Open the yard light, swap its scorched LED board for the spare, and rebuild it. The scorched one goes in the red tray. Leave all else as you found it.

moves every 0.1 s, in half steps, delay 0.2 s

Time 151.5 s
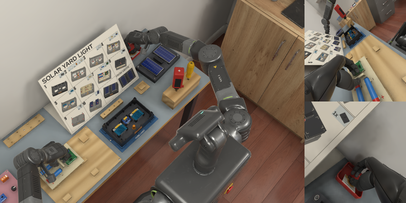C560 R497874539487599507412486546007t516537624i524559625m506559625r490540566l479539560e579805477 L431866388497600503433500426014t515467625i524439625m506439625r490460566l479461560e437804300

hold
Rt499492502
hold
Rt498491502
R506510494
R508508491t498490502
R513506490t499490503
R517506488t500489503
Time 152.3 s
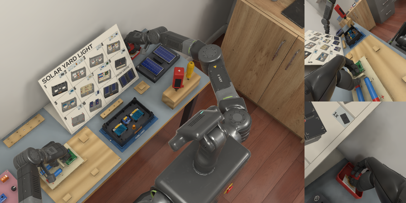C560 R497874539487599507412485546008t514537623i524559625m506559625r490540566l479539560e579805477 L431867389497600503433500426014t515467625i524439625m506439625r490460566l479461560e437804300

R517506488
R514504488t500489502
R510498493t501489502
R507490496
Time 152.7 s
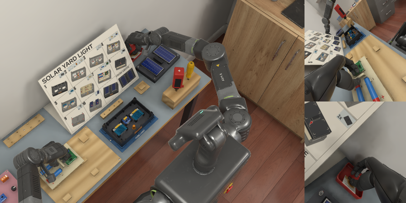C560 R499874537487599507412485546009t514535624i524559625m506559625r490540566l479539560e583803478 L431866389497600503433500426014t515467625i524439625m506439625r490460566l479461560e437804300

R506474497500504500500
R506460494502508504500t500497500
R507454493503510506500t500505499
R507460493502508504500t500508498
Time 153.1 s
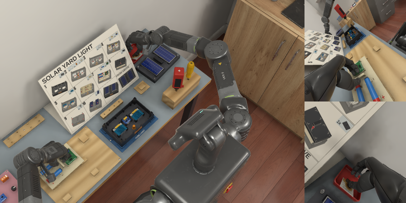C560 R500872537488599507413486547019t515526626i524559625m506559625r490540566l479539560e585800478 L431867389497600503433500426014t515467625i524439625m506439625r490460566l479461560e437804300

R504476496t500508498
R503492497500502500500t500505499e497486500
hold
hold
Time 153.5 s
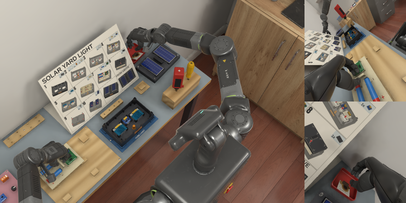C560 R501864536485599509416483552012t515533624i524559625m506559625r490540566l479539560e589793479 L431866389496600503433500426014t515467625i524439625m506439625r490460566l479461560e437804300

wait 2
Ri500501500
Rt514506500i502514502m500506502r500500501
Rt538521491i504544499m501529506r500500516l500499506
Rt548538476i503562488m500559501r496526548l497507529
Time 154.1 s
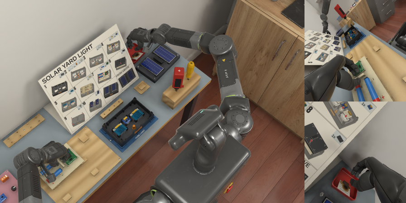C560 R501865536485599509416483552010t515534624i524559625m506559625r490540566l479539560e589792479 L431867389497600503433500426014t515467625i524439625m506439625r490460566l479461560e437804300

Rt536551461i502565473m498574485r493578547l488541544
Rt506553456i499541476m497562475r492598518l480577523
Rt495534470r496577488l482572501
Rt494514487i498506495l492539489
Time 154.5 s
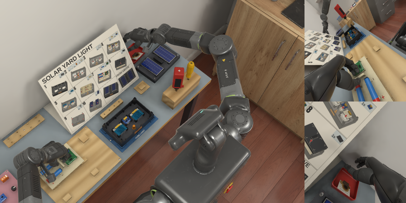C560 R501865536485599509416483552035t565568604i528620616m507615628r487563614l477546589e589792479 L431867389497600503433500426014t515467625i524439625m506439625r490460566l479461560e437804300

Rt500498502i496493506m498513490r500511492l498512492
Rt497485511i491465522m497473506r500491504l500495503
Rt487472514i490431525m498426492r503439505l507463512
Rt474461508i494422514m500414463r506414473l516429495
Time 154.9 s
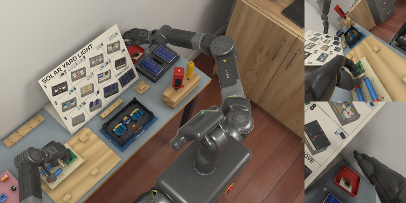C560 R503866535487599508416485552020t562600575i526637604m507633619r483630610l458615593e589792479 L432866389496600503433500426014t515467625i524439625m506439625r490460566l479461560e437804300

Rt467458496i499441501m502440449r507426453l517432466
Rt474469492i502472496r504468452l506459459
Rt485483494i501493498m501497486l505490473
Rt493495498i500498500m500499496r500500492
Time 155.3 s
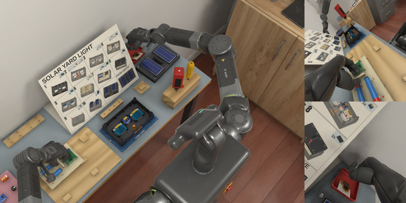C560 R500865536486599509416483552000t538563587i516557627m505547589r489545591l473548590e588792479 L431867389497600503433500426014t515467625i524439625m506439625r490460566l479461560e437804300

R501500499t498498499m500500499r500500497l502501495
R507510496t498498499i500498499
R517522491
R522528491
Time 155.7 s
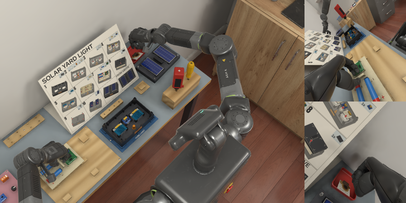C560 R501865536485599509416483552000t523546582i517550625m506543574r490540567l477538563e589792479 L431866389496600503433500426014t515467625i524439625m506439625r490460566l479461560e437804300

R521526492
R514522494
R507518496
R503514497
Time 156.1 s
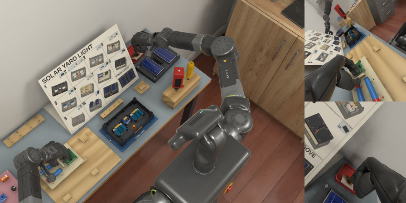C560 R505870535485599509416483552000t522544580i518546624m506544574r490540566l478539559e591794479 L431866389497600503433500426014t515467625i524439625m506439625r490460566l479461560e437804300

R503514497
R501508499
hold
hold
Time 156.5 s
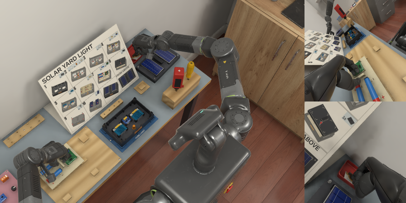C560 R506874534485599509416483552000t522544580i518546624m506544574r490540566l478539559e591796479 L431867389497600503433500426014t515467625i524439625m506439625r490460566l479461560e437804300

hold
hold
hold
hold
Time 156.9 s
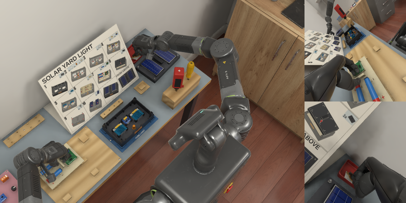C560 R505875534485599509416483552000t522544580i518546624m506544574r490540566l478539559e591797479 L431867389497600503433500426014t515467625i524439625m506439625r490460566l479461560e437804300

hold
hold
R497498500
R496500502
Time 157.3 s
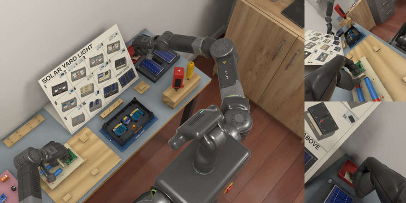C560 R505875534485599509416483552000t522544580i518546624m506544574r490540566l478539559e591797479 L431867389497600503433500426014t515467625i524439625m506439625r490460566l479461560e437804300

R494500503
R493500504
R490500504
R490498504
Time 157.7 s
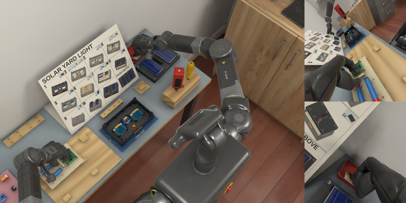C560 R505875535485599509416483552000t522544581i518546624m506544574r490540566l478539559e590798479 L431867389497600503433500426014t515467625i524439625m506439625r490460566l479461560e437804300

R493498504
R494498506
R493500504
R492498503
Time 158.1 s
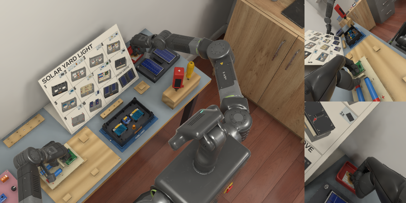C560 R503875536485599509416483552000t522544581i518546624m506544574r490540566l478539559e588799479 L431867389497600503433500426014t515467625i524439625m506439625r490460566l479461560e437804300

hold
hold
hold
hold
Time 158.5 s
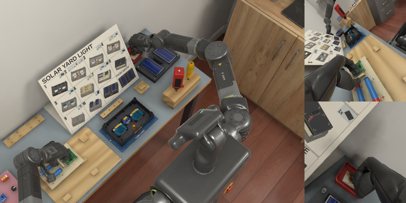C560 R501876537485599509416483552000t522544581i518546624m506544574r490540566l478539559e586801478 L431867389497600503433500426014t515467625i524439625m506439625r490460566l479461560e437804300

R501472499 L500510500499500499500
R504444498 L499522501496500499500
R515420493499502499500e530436504 L501526501496500499500
R532414484498504496500 L503522500
R563438472494508492500 L501510499
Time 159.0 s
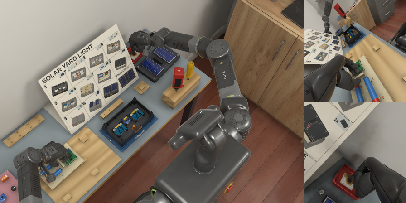C560 R501870537485598509416483552000t522544581i518546624m506544574r490540566l478539559e588797479 L431869389497600501433499426014t515467625i524439625m506439625r490460566l479461560e437805301

R587470461490510487500e583470494 L500502497500500500500
R598492458488510486500e593498490 Lm500499500
R593498461490510485500e586500485
R574500469493510487500
